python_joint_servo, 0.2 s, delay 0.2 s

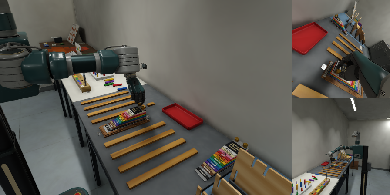R joints 89 13 -110 81 -101 105 -21, 545 -57 102, 0 -1 -100, -2 -100 1, 0, tips 6 38 125, 26 56 126, 7 45 70, -10 42 61, -22 41 56. Torso joints 767. Base. Camera 119 -808 598, 47 74 -47, 85 -53 0
arm.servo_j([1.555, 0.220, -1.917, 1.406, -1.761, 1.837, -0.364])
arm.gripper.move(0.000)
arm.move_thumb(0.006, 0.038, 0.125)
arm.move_index(0.026, 0.056, 0.126)
arm.move_middle(0.007, 0.045, 0.070)
arm.move_ring(-0.010, 0.042, 0.061)
arm.move_little(-0.022, 0.041, 0.056)
torso.move(0.767)
base.move(0.000, 0.000, 0.000)

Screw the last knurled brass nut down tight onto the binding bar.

arm.move_thumb(0.016, 0.040, 0.123)
arm.move_index(0.020, 0.053, 0.123)
arm.move_middle(0.007, 0.045, 0.069)
arm.move_little(-0.022, 0.041, 0.055)
